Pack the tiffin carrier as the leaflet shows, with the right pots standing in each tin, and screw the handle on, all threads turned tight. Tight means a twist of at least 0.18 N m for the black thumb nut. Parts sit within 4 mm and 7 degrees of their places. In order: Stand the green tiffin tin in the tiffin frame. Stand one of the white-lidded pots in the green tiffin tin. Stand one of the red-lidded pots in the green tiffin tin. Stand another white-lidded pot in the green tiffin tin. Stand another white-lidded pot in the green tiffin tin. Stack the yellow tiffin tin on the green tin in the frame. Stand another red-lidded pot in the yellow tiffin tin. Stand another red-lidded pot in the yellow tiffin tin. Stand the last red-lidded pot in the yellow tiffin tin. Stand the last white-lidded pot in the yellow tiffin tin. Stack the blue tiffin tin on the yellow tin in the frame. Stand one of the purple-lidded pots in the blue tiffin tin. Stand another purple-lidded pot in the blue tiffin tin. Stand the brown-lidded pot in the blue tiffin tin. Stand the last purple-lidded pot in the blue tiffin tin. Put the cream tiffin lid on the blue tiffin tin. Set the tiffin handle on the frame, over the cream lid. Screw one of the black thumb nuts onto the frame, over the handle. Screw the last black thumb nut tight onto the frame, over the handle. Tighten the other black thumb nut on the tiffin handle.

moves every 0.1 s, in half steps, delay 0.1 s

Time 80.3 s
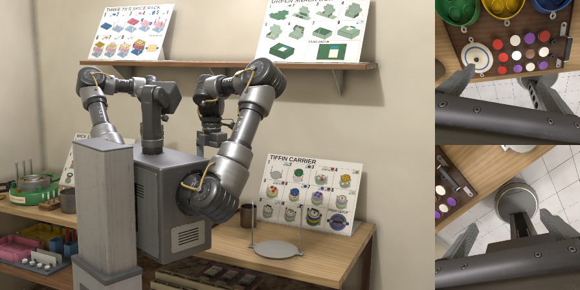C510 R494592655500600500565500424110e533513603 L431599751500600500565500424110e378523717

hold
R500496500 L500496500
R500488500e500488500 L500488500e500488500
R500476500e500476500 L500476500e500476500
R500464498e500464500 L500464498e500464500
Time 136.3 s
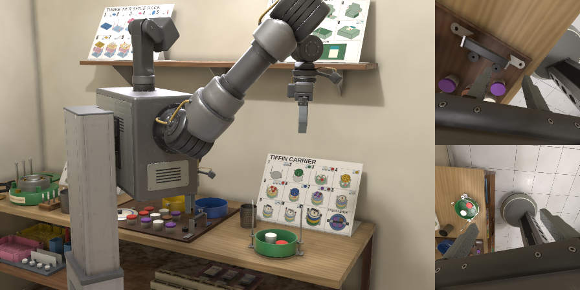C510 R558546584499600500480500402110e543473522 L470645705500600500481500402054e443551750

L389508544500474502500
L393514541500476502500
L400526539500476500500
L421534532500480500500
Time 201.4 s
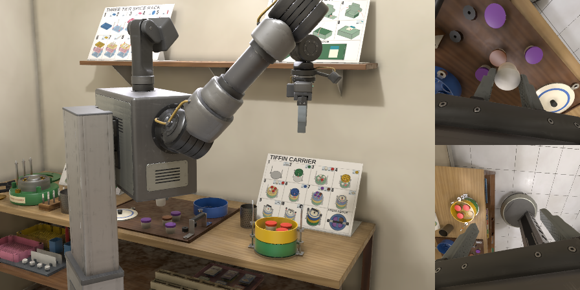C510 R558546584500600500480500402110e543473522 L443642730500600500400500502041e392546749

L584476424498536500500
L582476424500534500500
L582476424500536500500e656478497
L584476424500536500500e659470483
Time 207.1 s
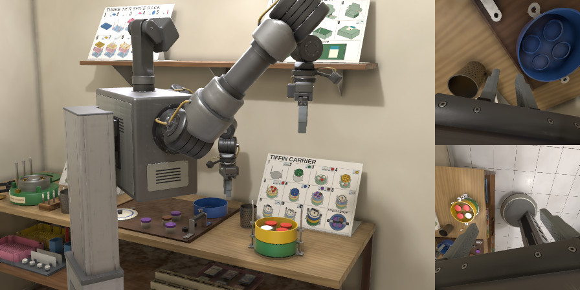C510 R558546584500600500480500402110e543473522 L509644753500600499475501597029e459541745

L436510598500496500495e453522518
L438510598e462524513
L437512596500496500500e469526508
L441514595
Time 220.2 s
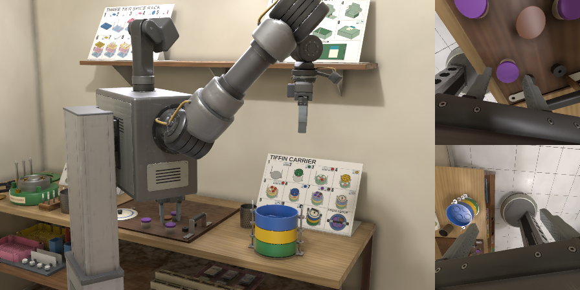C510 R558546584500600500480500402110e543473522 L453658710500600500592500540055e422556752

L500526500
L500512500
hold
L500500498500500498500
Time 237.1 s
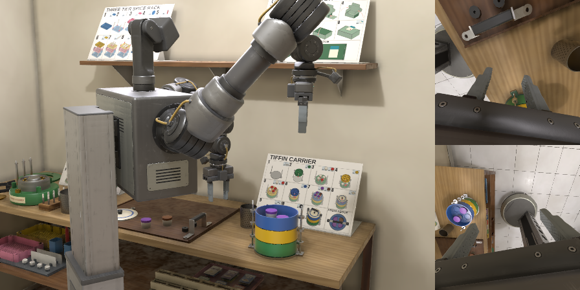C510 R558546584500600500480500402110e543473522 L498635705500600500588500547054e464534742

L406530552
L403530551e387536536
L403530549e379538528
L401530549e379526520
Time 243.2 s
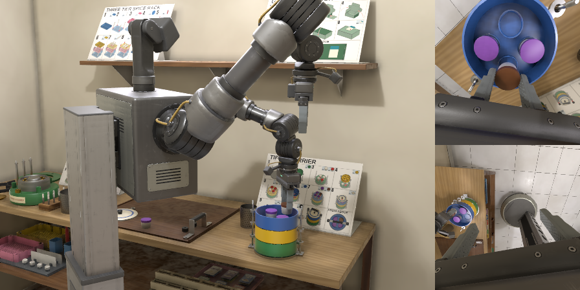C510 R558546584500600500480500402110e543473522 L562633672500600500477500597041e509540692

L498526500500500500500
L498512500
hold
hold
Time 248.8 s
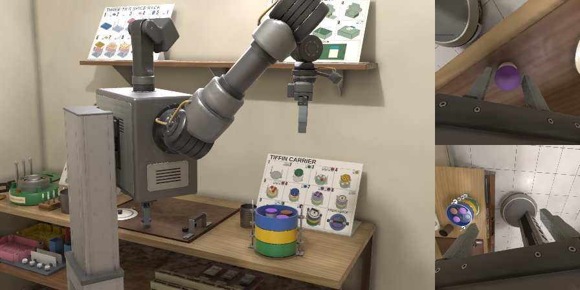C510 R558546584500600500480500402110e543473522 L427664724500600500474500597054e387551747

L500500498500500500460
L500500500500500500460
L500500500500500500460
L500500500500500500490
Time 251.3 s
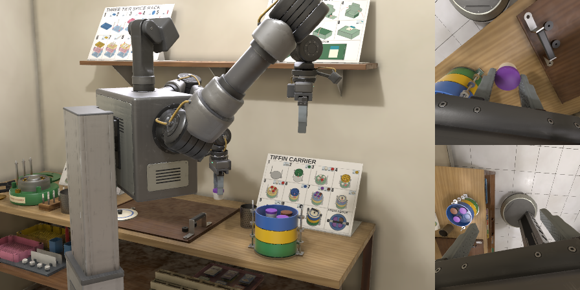C510 R558546584500600500480500402110e543473522 L500624693499600500474500597041e472528736

L594466440
L596466439
L596470437
L596478437
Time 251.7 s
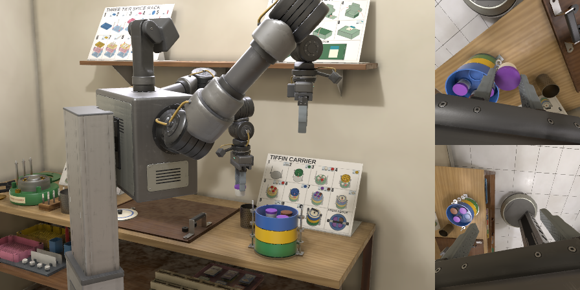C510 R558546584500600500480500402110e543473522 L523616679499600500474500597041e488523722

L588510441
L574550451
L546586470e541556451
L522602488
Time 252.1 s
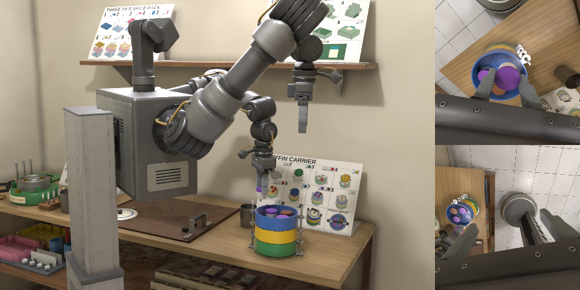C510 R558546584500600500480500402110e543473522 L541618666499600500474500597041e500526706

L504592499
L499572502
L499544502
L496530501
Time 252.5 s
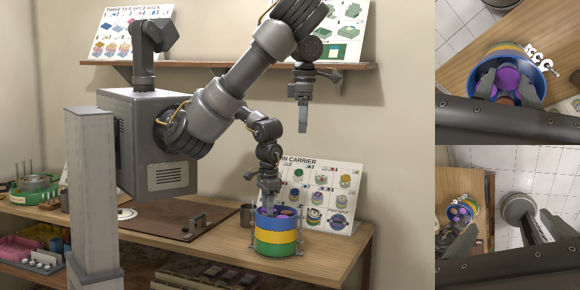C510 R558546584500600500480500402110e543473522 L544634665499600500474500597041e504538701

hold
L498506500
hold
hold
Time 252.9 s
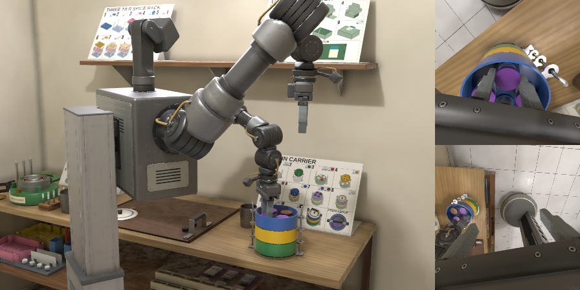C510 R558546584500600500480500402110e543473522 L543639665500600500474500597041e504540701

hold
hold
hold
L498500500
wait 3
L500500500500500500510
hold
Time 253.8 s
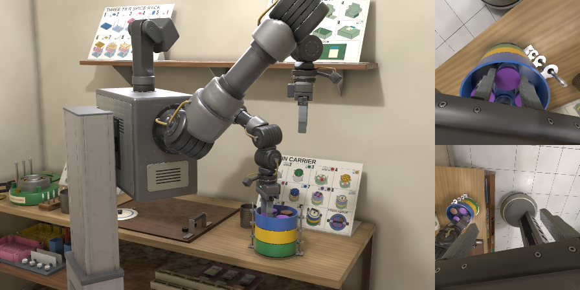C510 R558546584500600500480500402110e543473522 L543639665500600500474500597041e504540702

hold
hold
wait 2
L500492500
L500474500
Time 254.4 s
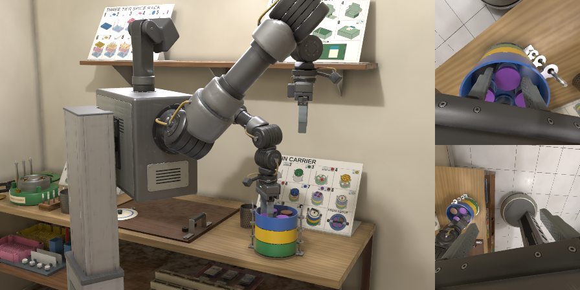C510 R558546584500600500480500402110e543473522 L543639665500600500474500597051e504541702

L496446501
L486418503500502500500
L466410513500506500500
L436428524500510500500
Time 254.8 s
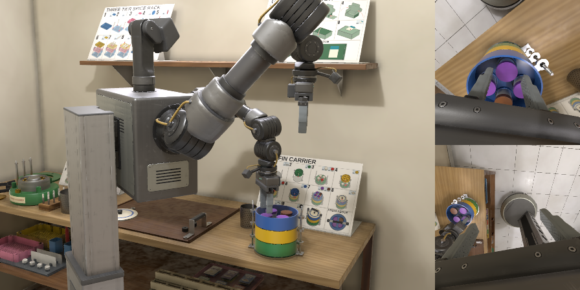C510 R558546584500600500480500402110e543473522 L542629665500600500475500597051e503534704

L412460534500514500497
L397494542500514500500e447486569
L392516547500514502500e445500569
L393524549499514502500e441508568
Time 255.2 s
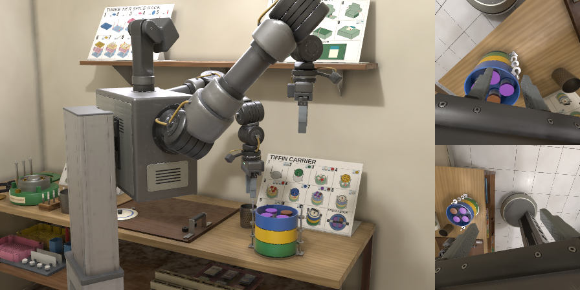C510 R558546584500600500480500402110e543473522 L526620671501600500483500599048e493526716

L398526552499514502500
L398524554500514502500
L397524558500514502500
L400524562500514500497
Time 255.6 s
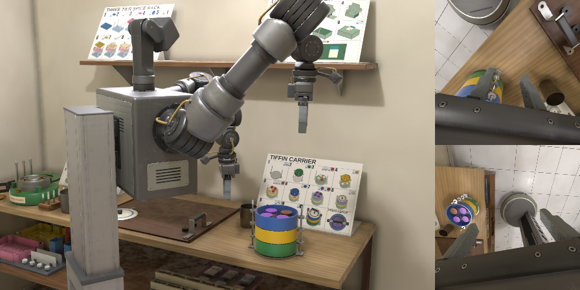C510 R558546584499600500480500402110e543473522 L505625682500600500493500600048e480528730

L402524563500514500500
L405522565500514500500e397516558
L405522565500512502500
L405524567500512502500
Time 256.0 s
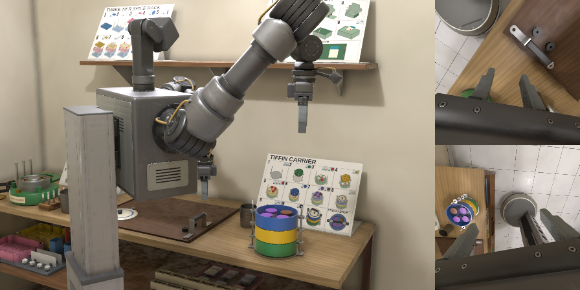C510 R558546584500600500480500402110e543473522 L485630695501600500503500600045e461533743

L405524567500514502500
L405524567500514500500
L403524567500514500497
L405522567500514500500
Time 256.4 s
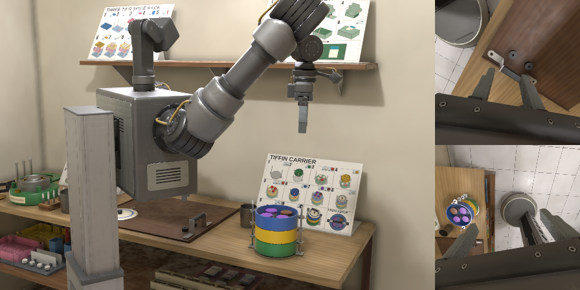C510 R558546584500600500480500402110e543473522 L466634708500600500513500599045e433538752

L405522567500514500496
L405524567500514500500
L405524567500514500500
L405522567502514500500
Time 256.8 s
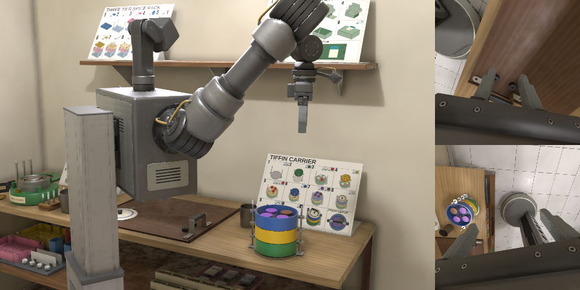C510 R558546584500600500480500402110e543473522 L447639722500600499522501597041e400544751

L407522566502514500500
L406524569502514501500
L407522566500514502497
L407522566500514500500
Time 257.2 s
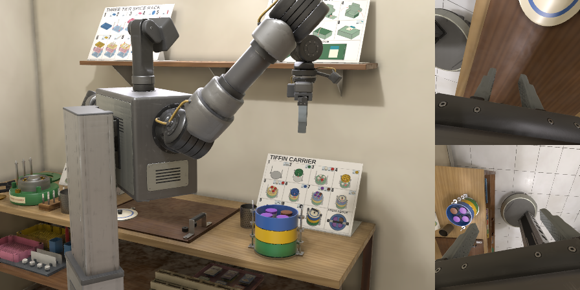C510 R558546584500600500480500402110e543473522 L427644736500600500532500595041e373547741

L406524569502514500496e434512450
L405524567502514500500e448512457
L409524564500514500500e461506466
L411526565500514500500e476500479
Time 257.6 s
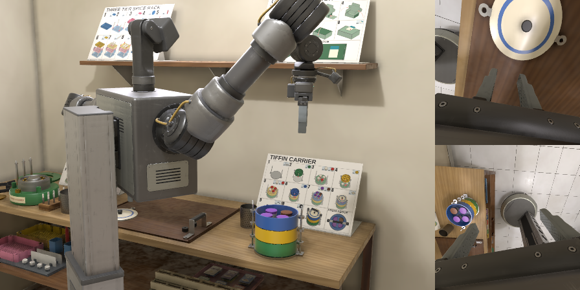C510 R558546584500600500480500402110e543473522 L408649750500600500541500591037e359549731

L429530553502512501500e492496494
L454530532e503490503
L479524515e511490510
Le505494505
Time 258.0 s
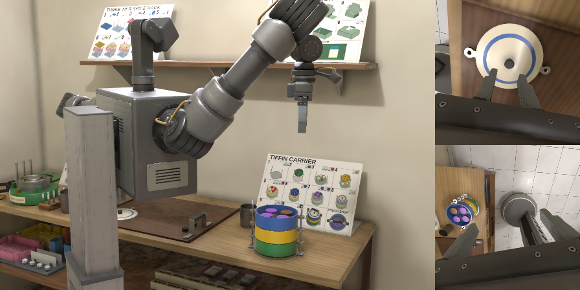C510 R558546584500600500480500402110e543473522 L393655760500600500547500588037e357548729

hold
hold
hold
hold
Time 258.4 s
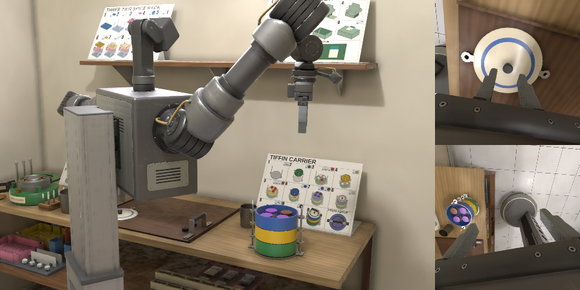C510 R558546584500600500480500402110e543473522 L392656761500600500547500588037e358547729

hold
L502500500
hold
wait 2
L502510500
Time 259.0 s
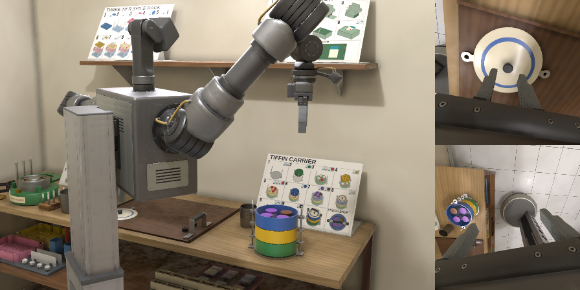C510 R558546584500600500480500402110e543473522 L393656761500600500547500588037e358547729

L500522500e516494515
L500538502500502500500e531492525
L500548500e541496533
L500542502e538500528
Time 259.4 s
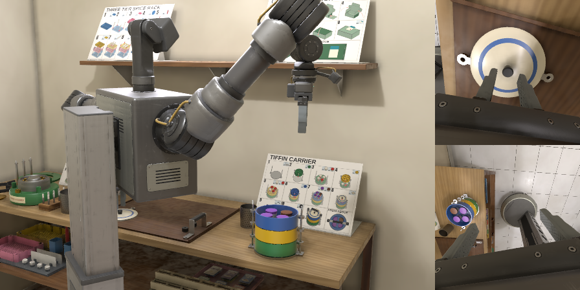C510 R558546584500600500480500402110e543473522 L393661761500600500548500588037e361546732

L498532500e528502520
L500514500
hold
hold
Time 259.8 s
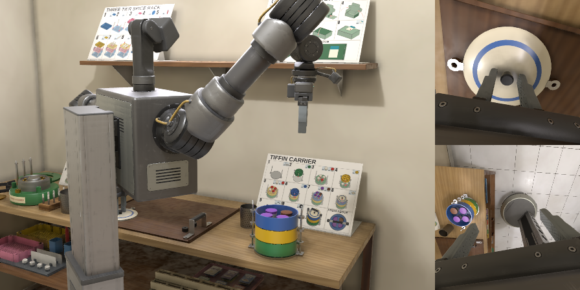C510 R558546584500600500480500402110e543473522 L393668761500600500548500588037e367546737

L500500500500500500463
L500500500
hold
hold
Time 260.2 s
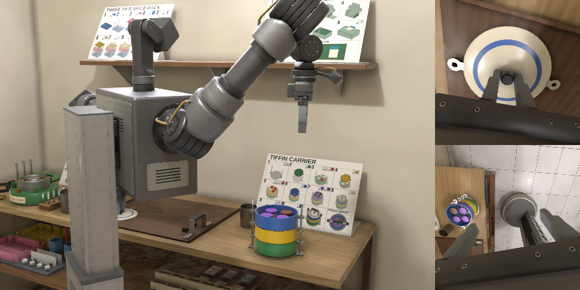C510 R558546584500600500480500402110e543473522 L393668761500600500548500588022e367546737

hold
hold
L500496500
L502484500
L505468497500502498500e481486490
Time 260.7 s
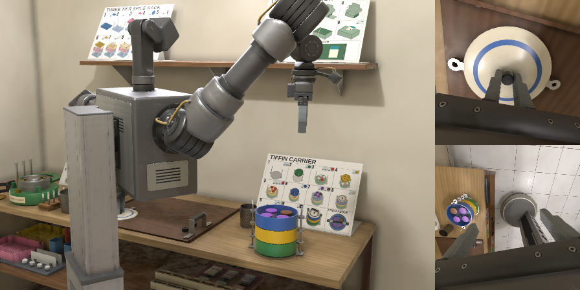C510 R558546584500600500480500402110e543473522 L393667761500600500548500588021e367546737

L525446484500510500500
L548432470500518500500
L574436459500524500500
L587450452498524500500
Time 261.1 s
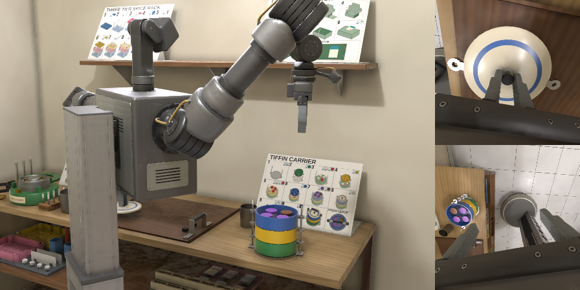C510 R558546584500600500480500402110e543473522 L399656757500600500555499583021e363543734

L596464445498524500500
L596470445500524500500
L598472445500524500500
L598470445500524500500
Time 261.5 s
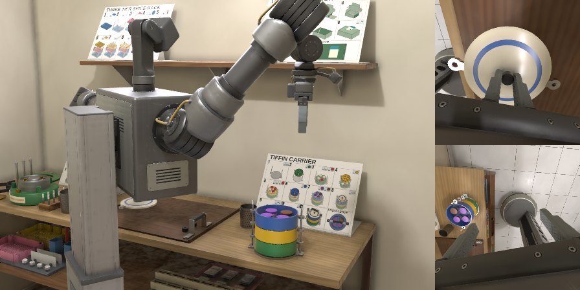C510 R558546584500600500480500402110e543473522 L418649746500600500569500573021e368543737

L595470444500524500500
L595470444498524500500
L597470443498524500500
L598470445500524500500e609506539
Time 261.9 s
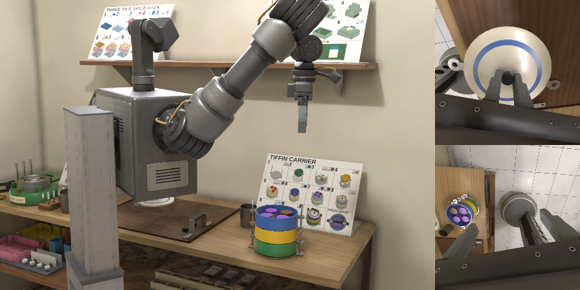C510 R558546584500600500480500402110e543473522 L438642735500600500580500560021e382546745

L596472445500524500500e620494534
L596470445500526500500e626492527
L595470444500524500500e634488516
Re502500500 L597470441500524500500e638472509
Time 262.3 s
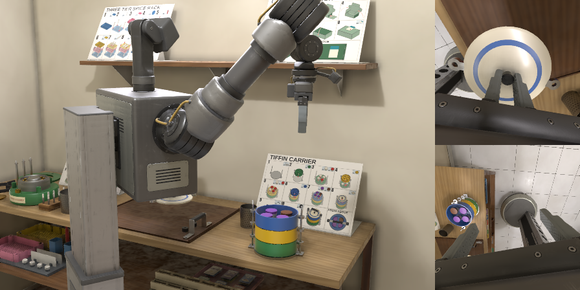C510 R558546584500600500480500402110e543473522 L457637724500600500589500545021e406546752

Re502502500 L597470443498524500500e644454497
L598470445498524500500e637450487
L596468445500524500500e628462477
L594470446500524500500e616470471
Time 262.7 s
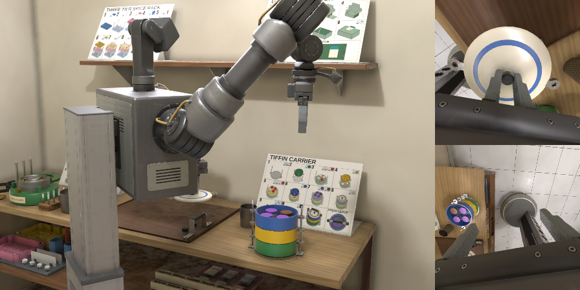C510 R558546584500600500480500402110e543473522 L477631712500600500596500529021e435539752

L595470444500524498500e612468462
L596470445500524498500e608454453
L595470444500524498500e601456448
L596470445500524500500e593466444
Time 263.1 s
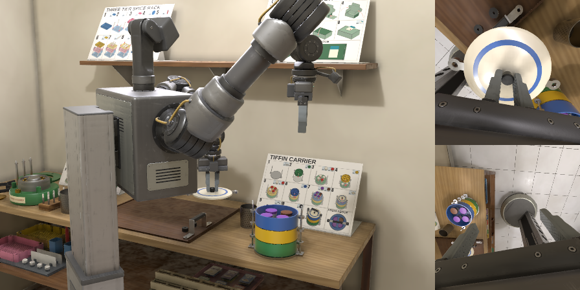C510 R558546584500600500480500402110e543473522 L497625701500600500599500512021e459531744

L596470445500524500500e587476442
L596468445500524500500e582478439
L595470444500524498500e575478436
L595470444500524498500
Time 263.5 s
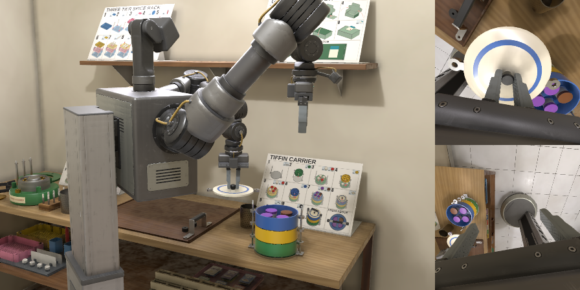C510 R558546584500600500480500402110e543473522 L517619690499600500600501495021e477525732

L595470444500524498500
L596470445500524498500
L596476445500524500500
L594486446500524500500
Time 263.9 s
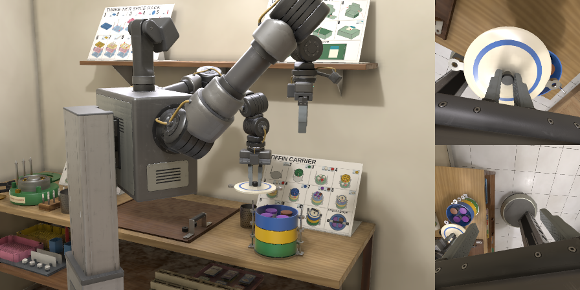C510 R558546584500600500480500402110e543473522 L536613678500600500598500478021e491522717

L583516451500524498500
L567544461501522498500
L538554478501514498500
L515544494
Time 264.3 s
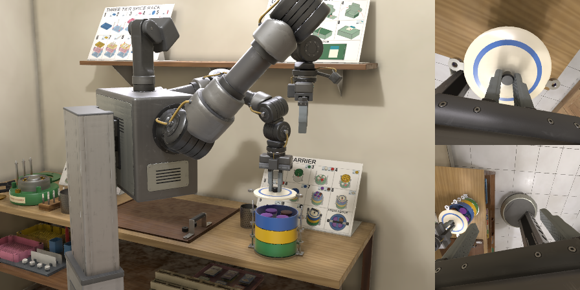C510 R558546584500600500480500402110e543473522 L551616670500600500593500464021e503524701

L500526502500502498500
hold
hold
hold
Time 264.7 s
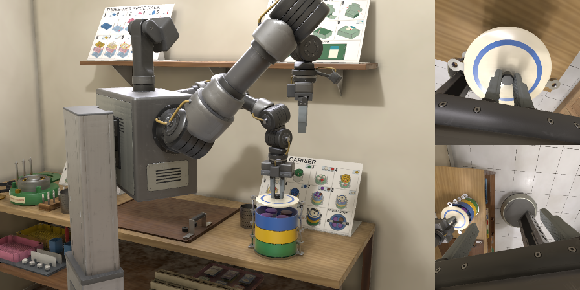C510 R558546584500600500480500402110e543473522 L553622669501600500592499461021e505528699

hold
L500502500
L500506500
L498510500
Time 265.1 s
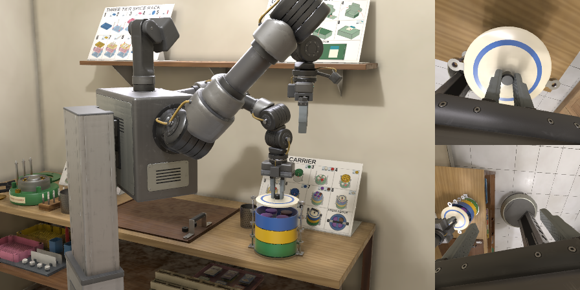C510 R558546584500600500480500402110e543473522 L553622669500600500592500461021e505528699

L498510500
L500512500
L500512498
L500512498
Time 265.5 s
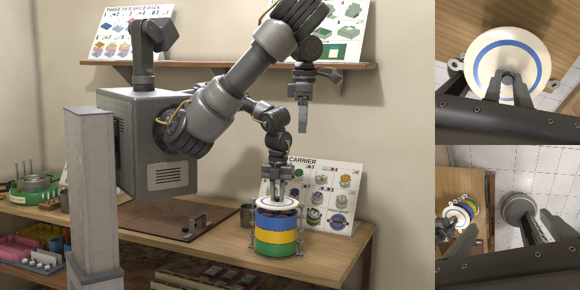C510 R558546584500600500480500402110e543473522 L553625669500600500592500461021e505530699

L498510500
L500510500
L500510500
L500512500
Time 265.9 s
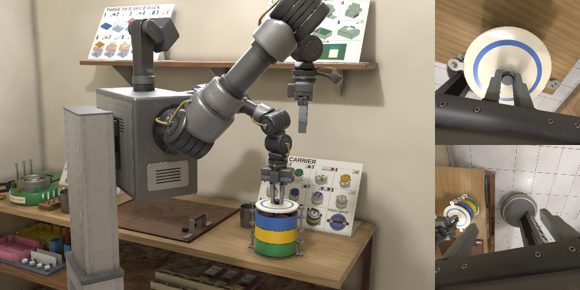C510 R558546584500600500480500402110e543473522 L553627669500600500592500461021e505532699

L500512500
L500510500
L500510500
L498512500
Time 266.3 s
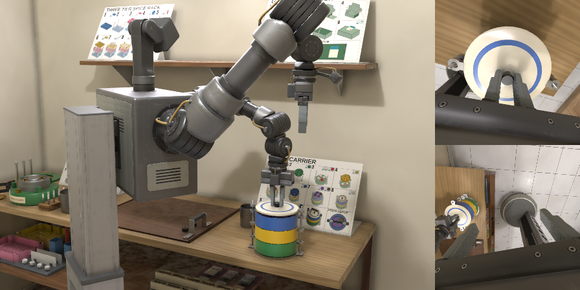C510 R558546584500600500480500402110e543473522 L553630669500600500592500461021e506533698

L498512500
L500508500
hold
L500502500
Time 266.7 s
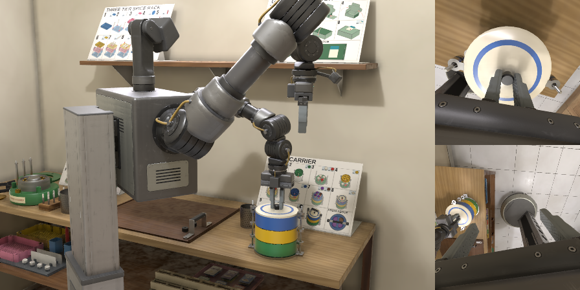C510 R558546584500600500480500402110e543473522 L553632669500600500592500461021e506535698

hold
hold
L500500500
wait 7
L500500500500500500512
hold
hold
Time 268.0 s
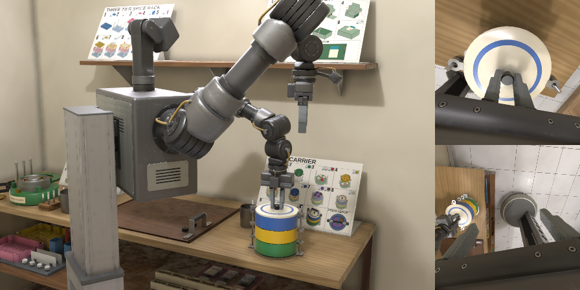C510 R558546584500600500480500402110e543473522 L553632669500600500592500461029e506535698

hold
L500498500
L498486500
L496468501500498502500
L489442505500484502500
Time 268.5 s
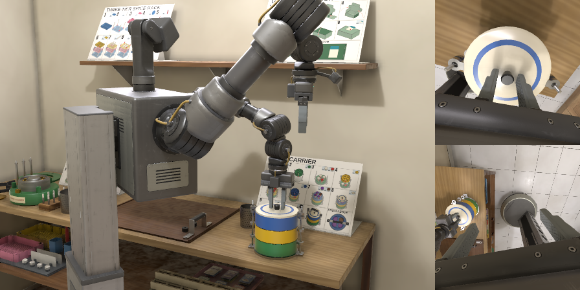C510 R558546584500600500480500402110e543473522 L553631669500600500592500461033e506534698

L479426514500464500500
L454436530500436498500
L429466544498412500500e450472574
L413502555499400502500e444492582
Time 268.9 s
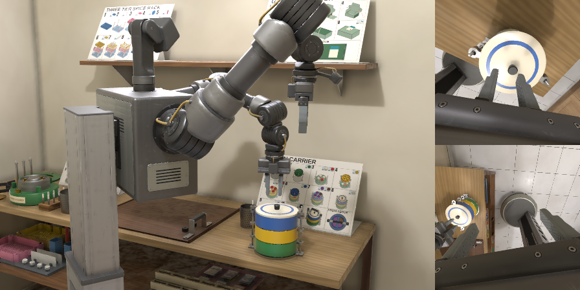C510 R558546584499600500480500402110e543473522 L548618671501600500599499485033e501527705

L411524557500396502503e445510577
L411538555500396502500e441526578
L414538552500398500500e440532573
L412540553500396500500e432538575
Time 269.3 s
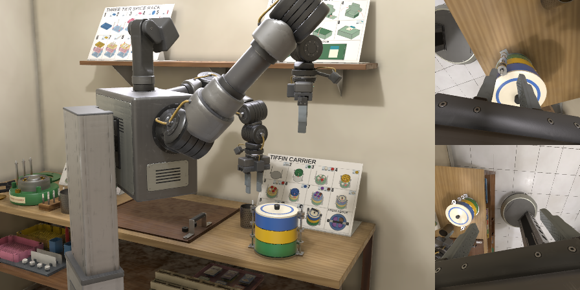C510 R558546584500600500480500402110e543473522 L530621683500600500584500554036e490528721

L413538555500394500500e428538569
L413540555498396500500e428536559
L413538555500396500500e422536558
L412538553500396502500e420538553
